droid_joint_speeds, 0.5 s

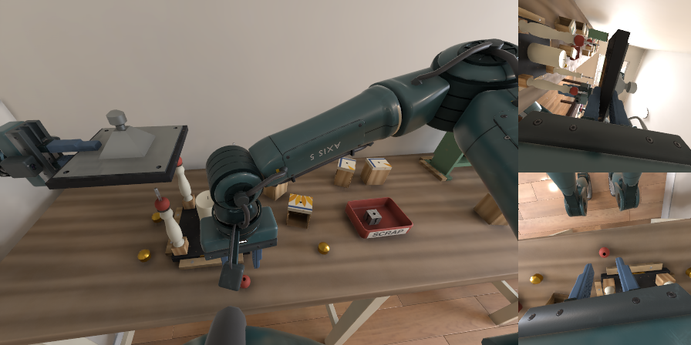R joints 107 15 -105 119 -80 73 -86, 310 -3 85, 0 0 -100, -11 99 0, 40. L joints 108 68 -122 86 11 76 -15, 463 245 248, -1 -100 -1, 0 -1 100, 16. Torso joints 317. Base. Head -7 39. Camera 115 -10 456, 77 -9 -63, -12 -99 0

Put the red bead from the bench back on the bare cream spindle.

[-0.07, -0.02, -0.07, -0.01, -0.10, -0.05, 0.03, 0.64, 0.00, 0.00, 0.00, 0.00, 0.00, 0.00, 0.00, 0.89, 0.000, 0.000, 0.000, 0.000, 0.00, 0.00]
